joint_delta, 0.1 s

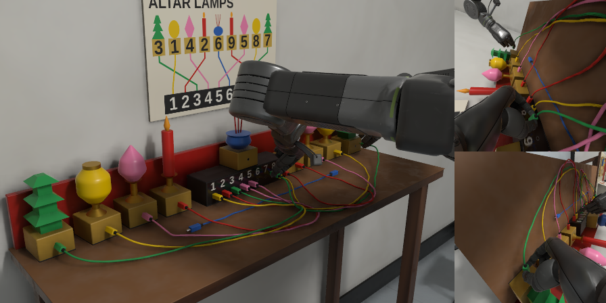R joints 86 62 -97 60 119 -52 -129, 597 -498 47, 63 -28 -73, -9 90 -42, 1, tips 15 35 124, 16 57 125, 6 45 62, -10 43 56, -22 42 51. L joints 95 11 -114 76 65 -23 -9, 606 -71 49, 56 6 -83, -10 100 1, 1, tips 13 -35 125, 16 -57 126, 7 -45 62, -10 -43 56, -22 -42 51. Torso joints 262. Base. Camera -154 809 469, 70 -64 -30, -68 -74 -1

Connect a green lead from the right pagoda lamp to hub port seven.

R480471509441522484454499t501510497i502489496m500500500r500500500l500500500 L485484494467520503491499t502488497i502512496m500500501r500500500l501501500 T501 B500500500
